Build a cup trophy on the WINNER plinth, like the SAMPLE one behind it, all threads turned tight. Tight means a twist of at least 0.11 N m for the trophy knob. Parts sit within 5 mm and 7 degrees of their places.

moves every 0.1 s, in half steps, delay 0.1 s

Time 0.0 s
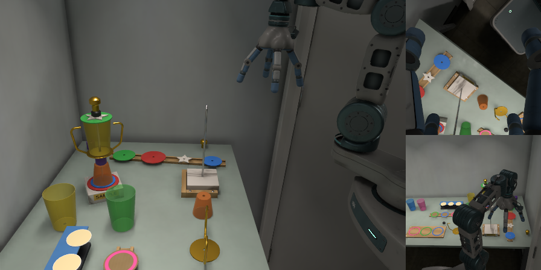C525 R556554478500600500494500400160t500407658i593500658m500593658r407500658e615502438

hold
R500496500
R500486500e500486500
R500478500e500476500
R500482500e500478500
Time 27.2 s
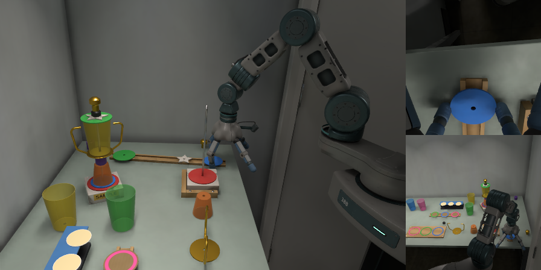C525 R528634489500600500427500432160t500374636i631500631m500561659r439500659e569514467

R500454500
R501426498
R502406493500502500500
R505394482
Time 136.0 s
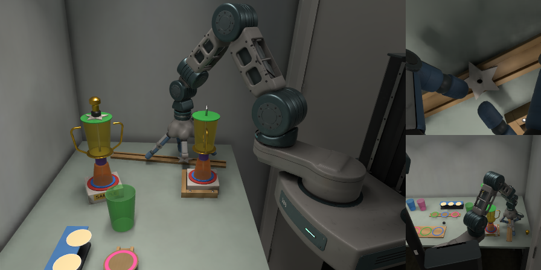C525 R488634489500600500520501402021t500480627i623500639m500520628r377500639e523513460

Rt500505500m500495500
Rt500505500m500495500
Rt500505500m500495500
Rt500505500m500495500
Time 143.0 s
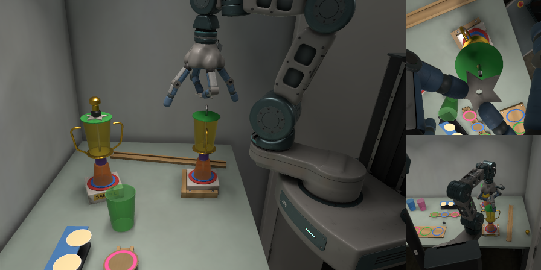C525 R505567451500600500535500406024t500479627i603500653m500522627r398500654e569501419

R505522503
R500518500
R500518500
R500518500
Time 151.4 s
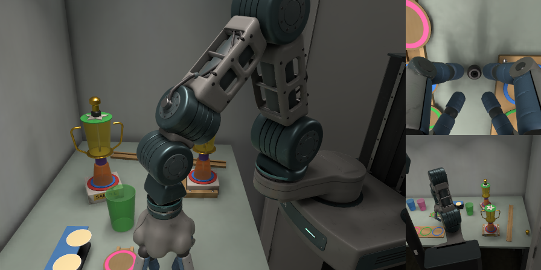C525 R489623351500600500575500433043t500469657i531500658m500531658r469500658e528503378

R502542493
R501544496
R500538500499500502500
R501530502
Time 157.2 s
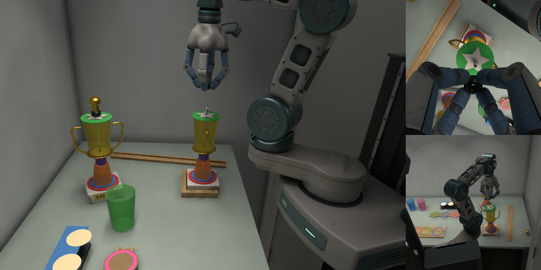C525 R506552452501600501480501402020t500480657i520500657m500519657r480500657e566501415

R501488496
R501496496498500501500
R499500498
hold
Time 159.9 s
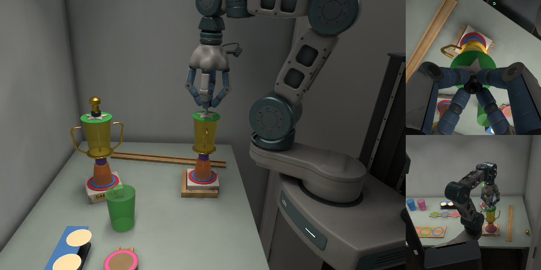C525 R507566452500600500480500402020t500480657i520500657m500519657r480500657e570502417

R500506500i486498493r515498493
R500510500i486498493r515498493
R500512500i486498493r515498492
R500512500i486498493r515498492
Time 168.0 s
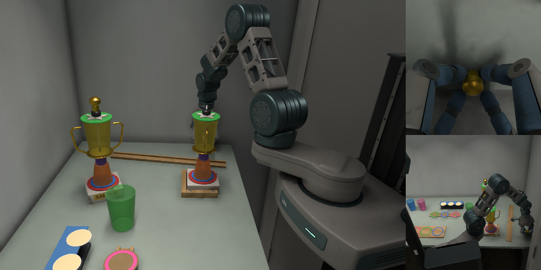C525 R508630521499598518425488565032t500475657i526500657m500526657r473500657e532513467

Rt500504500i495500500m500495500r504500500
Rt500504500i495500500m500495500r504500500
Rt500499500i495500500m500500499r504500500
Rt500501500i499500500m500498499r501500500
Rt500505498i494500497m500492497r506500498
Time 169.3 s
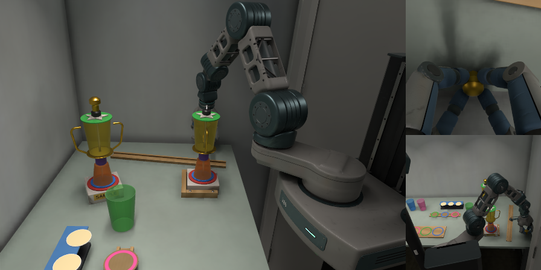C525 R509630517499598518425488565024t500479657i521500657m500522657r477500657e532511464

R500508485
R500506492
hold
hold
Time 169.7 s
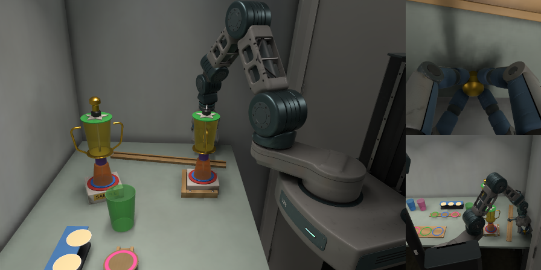C525 R509631515499598518425488565024t500479657i521500657m500522657r477500657e532511463

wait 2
Rt500505498i492500496m500491496r508500497
Rt500502499i497500499m500497499r503500499
Rt500499500i501500500m500501500r499500500
Rt500497500i503500500m500503500r497500500
Rt500495500i505500500m500505500r495500500
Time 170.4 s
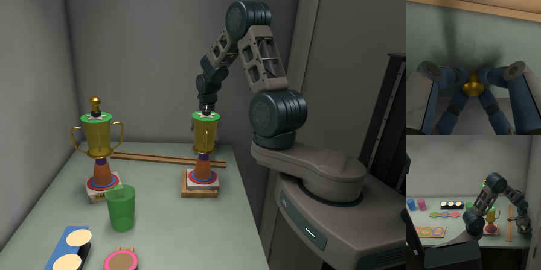C525 R509630515499598518425488565028t500477657i522500657m500524658r475500657e532511463

Rt500492500i508500500m500507500r492500500
Rt500494500i506500500m500505500r495500500
Rm500502500r499500500
R500500500498500501500r501500500
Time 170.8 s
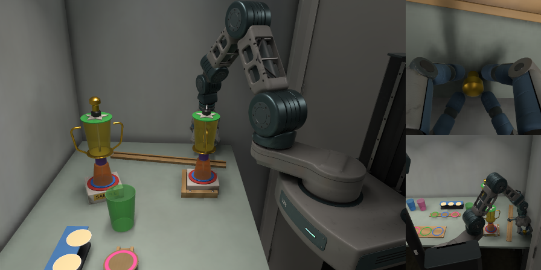C525 R508631515499598517425488565041t500470657i529500657m500530658r469500657e532511463

R501498502490500501500
R501498504479500500500
R501500504477500499500
R501500504479500498500
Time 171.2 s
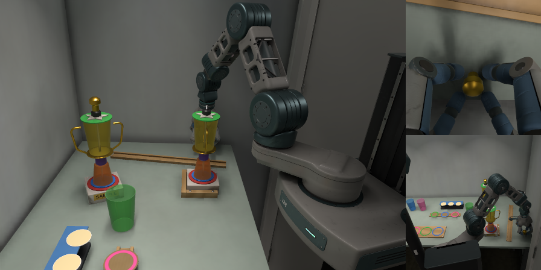C525 R509630516499600506425495566041t500470657i530500657m500530658r470500657e533513468

R498500501487500500500
R500500500494500500500
hold
hold
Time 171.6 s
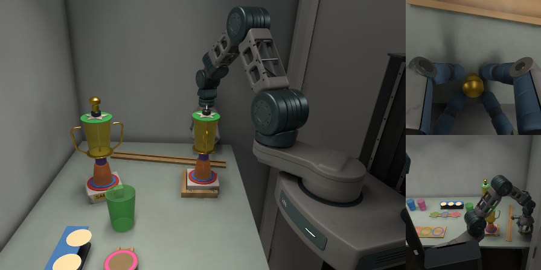C525 R509630515500600500425500566041t500470657i530500657m500530658r470500657e533514471

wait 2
R501500502t500504500i495500500m500495500r504500500
R501500504
Rt500504500m500495500r504500500
Rt500504500i495500500m500495500r504500500
Rt500504500i495500500m500495500r504500500
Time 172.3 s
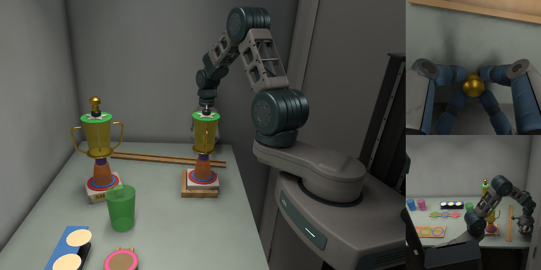C525 R509631516500600500425500566032t500474657i525500657m500525658r474500657e533515471

Rt500504500i495500500m500495500r504500500
Rt500502500i499500500m500499500r504500500
Rt500502499i496500498m500495498r504500499
R500500500t500506497i490500495m500489495r509500496
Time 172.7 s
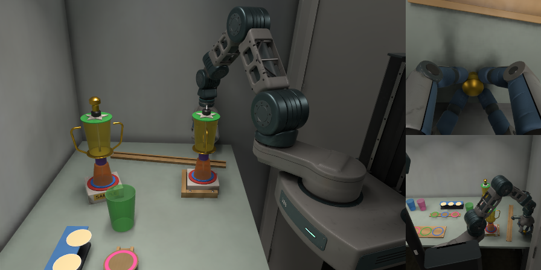C525 R509630516500600500425500566027t500477658i523500658m500523658r477500658e533515471

Rt500508496i486500493m500485493r512500494
Rt500506497i490500495m500489494r510500495
R500488500m500489495
R500470500
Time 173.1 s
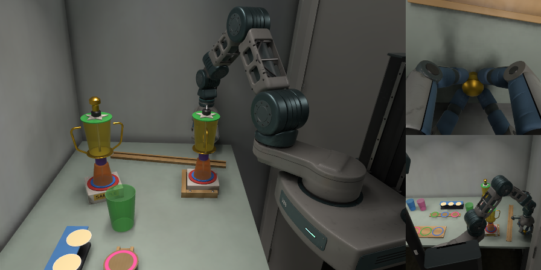C525 R509630516500600500425500566024t500478657i521500657m500521657r478500657e534514471

R500452494500496500500i490500496
R500438485500488500500
R498430473500478500500
R499428461500470500500
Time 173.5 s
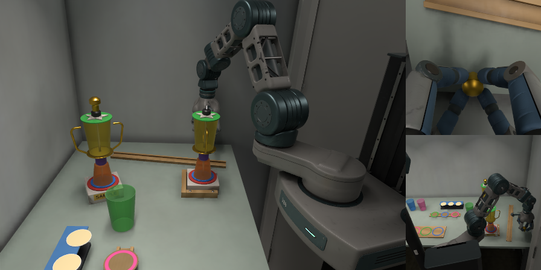C525 R509620514500600500421500562024t500478657i521500657m500521657r478500657e536510466

R499426454500464500500t500507497i488500495m500487494r511500495
R498426452500460500500t500508497i486500494m500486493r513500494
R496426453498460499500t500509496i486500493m500485492r514500493
R496426451498460499500
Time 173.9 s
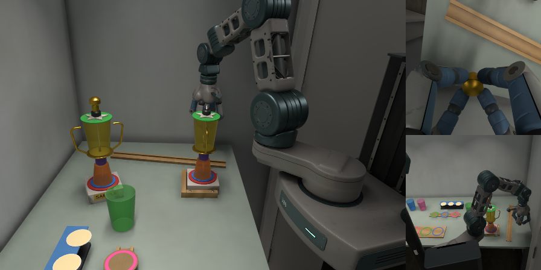C525 R508604505499600501408499539024t500478657i521500657m500521657r478500657e541503453

R498426452499460498500m500485493
R498426452500460500500
R498426452498462501500
R496428453498462499500
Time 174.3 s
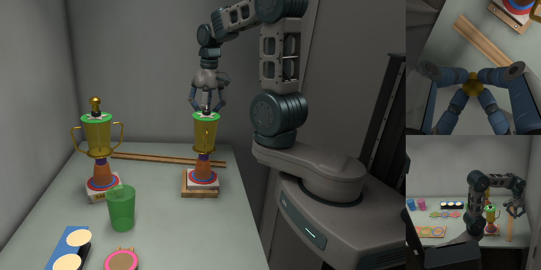C525 R508587494499600501400499508024t500478657i521500657m500521657r478500657e549498438

R498428451499462498500
R498430451499460498500
R497434449498460501500
R497438449498460501500
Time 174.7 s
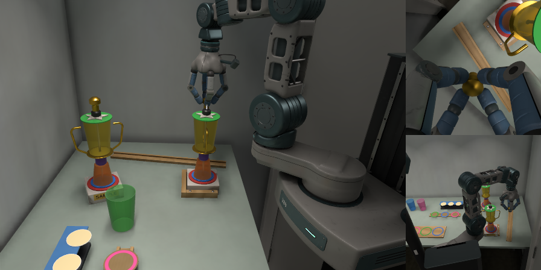C525 R507572483499600500402500480024t500478657i521500657m500521657r478500657e555498429

R496440447499462498500
R495444443499462498500
R495450441500460500500
R497456440498460501500
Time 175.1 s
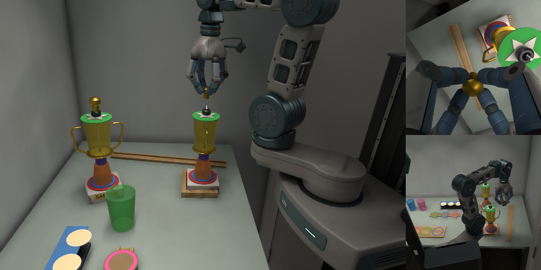C525 R507562473500600501410500456024t500478657i521500657m500521657r478500657e559499424

R497462436498462499500
R496472432499462498500
R497486434500464500500
R498498444500472500500
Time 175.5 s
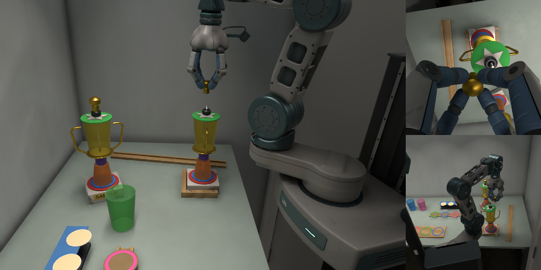C525 R506554458500600501428500431024t500478657i521500657m500521657r478500657e565500417

R497502463498482501500
R497502482
hold
R500500500
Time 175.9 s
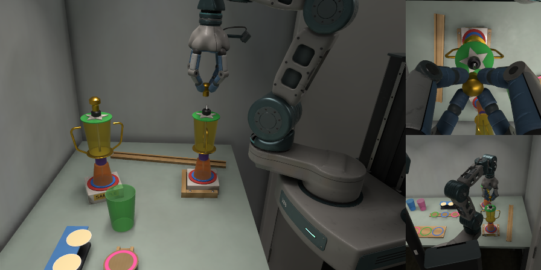C525 R506554453499600500434500425024t500478657i521500657m500521657r478500657e568501416

hold
hold
R504514499499500498500
R508528498e503504489
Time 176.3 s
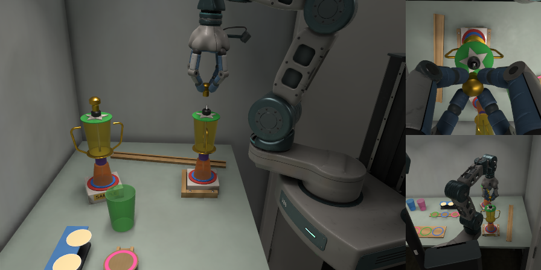C525 R506555453500600500434500425024t500478657i521500657m500521657r478500657e568501416

R508530498e506504492
R504522499e506502500
R500518500
R500516500
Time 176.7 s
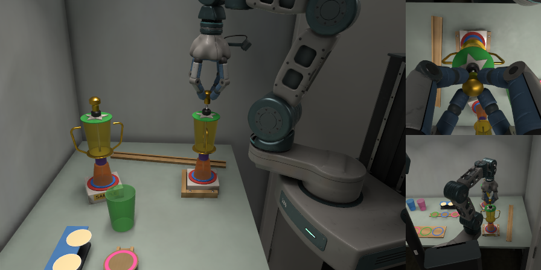C525 R507561452500600500434500425024t500478657i521500657m500521657r478500657e569502416

R500516500
R500516500
hold
R500502500
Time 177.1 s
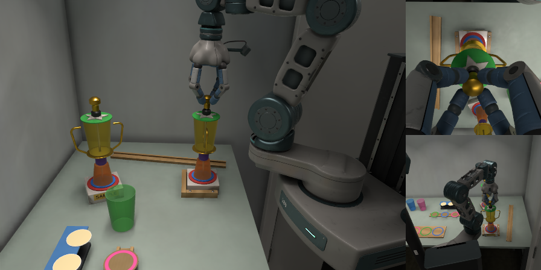C525 R507563452500600500434500425024t500478656i521500657m500521657r478500657e569502415

hold
hold
R500502500500546500500
R498502501500592500500
R498502501500614500500
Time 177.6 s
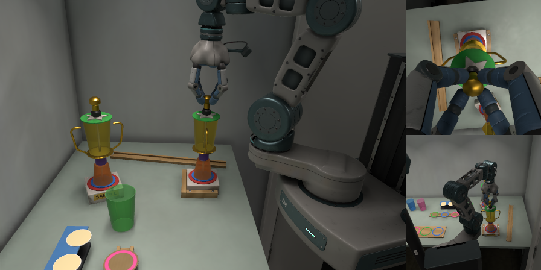C525 R507563452500600500414500449024t500478656i521500657m500521657r478500657e567502413

R501502502500616500500
R500502500502616499500
R500502500499618498500
R500502500500618500500
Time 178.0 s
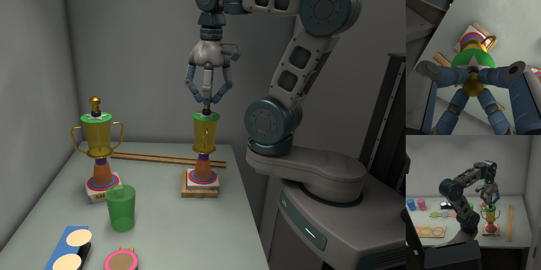C525 R507563452500600500404500529024t500478656i521500657m500521657r478500657e563501407

R500502500500616500500
R500500500500616500500
R500502500500616500500
R500502500500616500500
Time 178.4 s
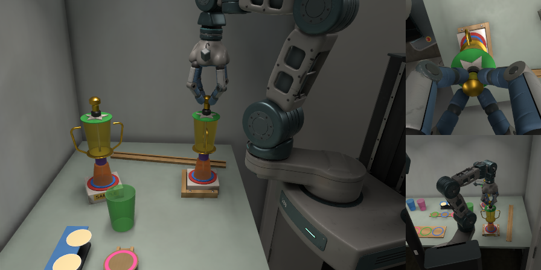C525 R507563452500600500457500590024t500478656i521500657m500521657r478500657e559500402

R500500500500616500500
R500500500500616500500
R500500500500616500500
R499500498500616500500
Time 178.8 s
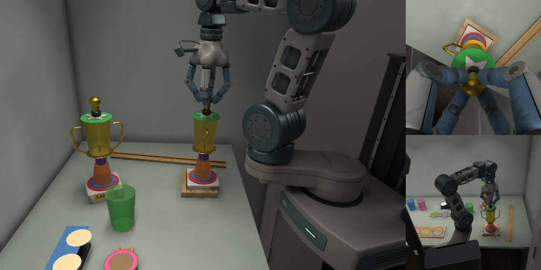C525 R507563452500600500529500596024t500478656i521500657m500521657r478500657e556500399

R499500498500616500500
R499500498502616499500
R498500501502614499500t500508497m501485493r514500493
R498500501500614500500
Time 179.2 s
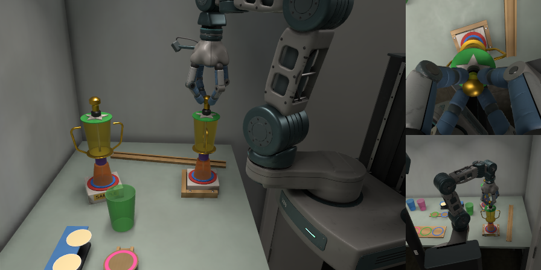C525 R507563452500600500590500543024t500478656i521500657m500521657r478500657e553499397

R500500500500610500500
R500500500500586500500
R498502499500556500500
R498502501500526500500
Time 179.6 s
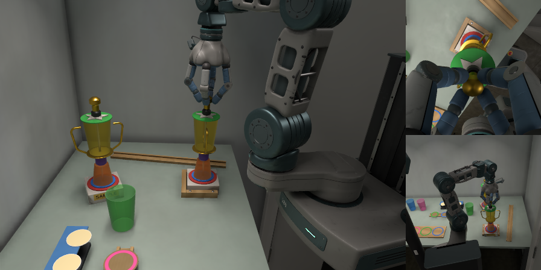C525 R507563452500600500596500472024t500478657i521500657m500521657r478500657e551499395

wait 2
Rt500506497i489500495m501489495r511500495
Rt500502499i496500498m500496498r504500498
Rt500499500i501500500m500501500r499500500
Rt500497500i503500500m500503500r497500500
Rt500495500i505500500m500504500r495500500
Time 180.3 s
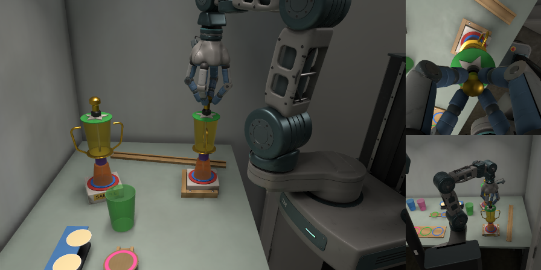C525 R507563452500600500595500469028t500477657i523500657m500523657r476500657e551499395

hold
Rt500498500r498500500
Rt500499500i502500500m500503500r499500500
R500500500500494500500i502500500r499500500
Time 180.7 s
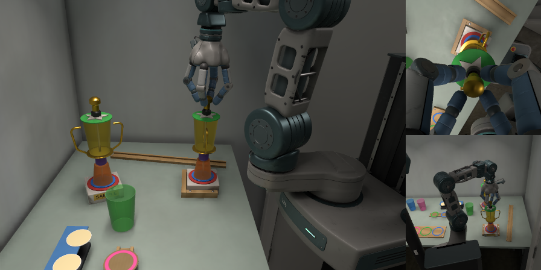C525 R507564452500600500595500469035t500473657i527500657m500526657r473500657e551499395

R500500500500458500500t500499501
R500500500500418500500t500499501r499500501
R500498500500398500500m500501500
R500500500500394500500
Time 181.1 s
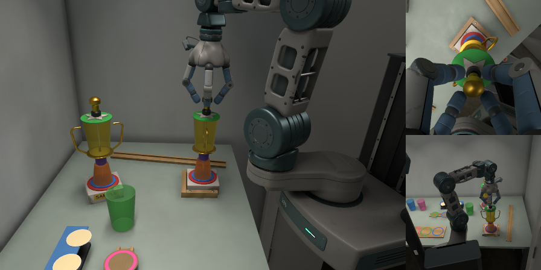C525 R507564452500600500599500517038t500471658i528500657m500528657r472500657e552499396

R500500500500394500500
R500500500500392500500
R500500500498392501500
R500500500498394501500
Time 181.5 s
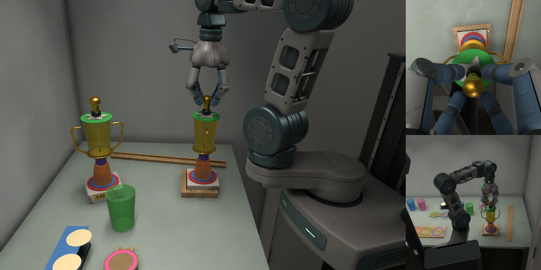C525 R507564452500600500566500575038t500471658i528500657m500529657r472500658e554499397

R500500500500394500500
R502500499500394500500e520504517
R500500500500394500500
R501500502500394500500
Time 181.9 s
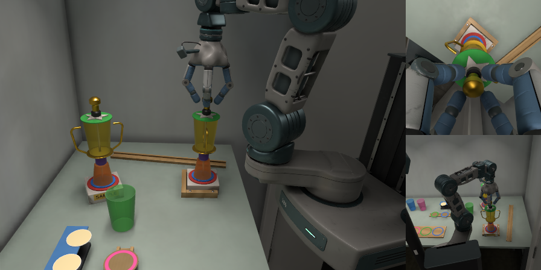C525 R507564452500600500496500600038t500471658i528500657m500529657r472500658e557500399

R500500500500392500500
R500500500499394498500
R500500500499394498500
R500500500498394501500
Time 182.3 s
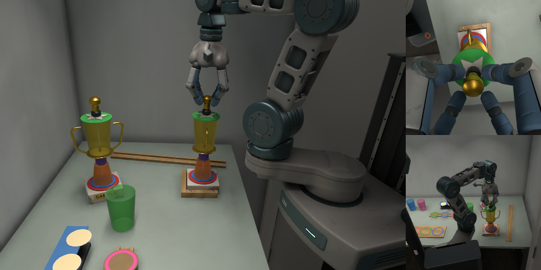C525 R507564452500600500421500562038t500471658i528500657m500529657r472500658e561501404

R500500500498394501500
R501500502500394500500
R500500500500394500500
R500498500500394500500
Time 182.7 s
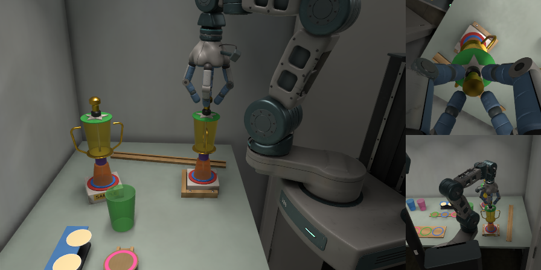C525 R507564452500600500400500499038t500471658i528500657m500529657r472500658e564501408

R500500500500394500500
R500500500500394500500
R500500500500392500500
R500500500500398500500
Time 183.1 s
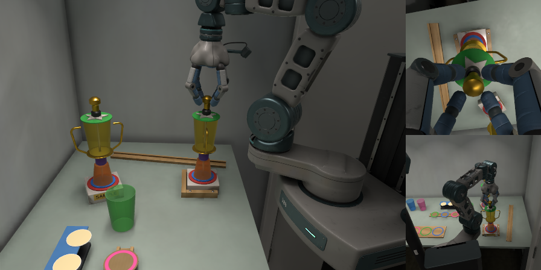C525 R507564452500600500436500423038t500471658i528500657m500529657r472500658e569502415

R500500500500420500500
R500500500500448500500
R500500500500474500500
hold
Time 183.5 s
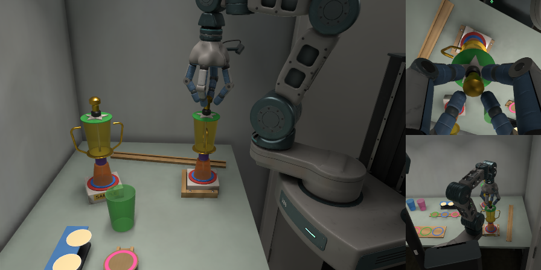C525 R507564452500600500472500404038t500471658i528500657m500529657r472500658e571502419

hold
Rt500505500i496500501m500495500r506500500
hold
Rt500506500i496500500m500495500r506500500
